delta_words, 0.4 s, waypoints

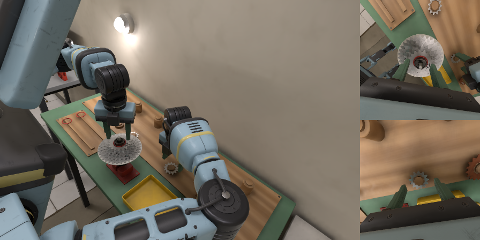R 32 597 498, 0 100 0, 73 0 -68, 71. L -157 481 498, -1 100 -1, 100 1 2, 52. Base. Camera 652, 6 62 78, 100 -10 0

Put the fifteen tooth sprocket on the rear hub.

R right 0 L left 33 down 3 away 68 cw 5
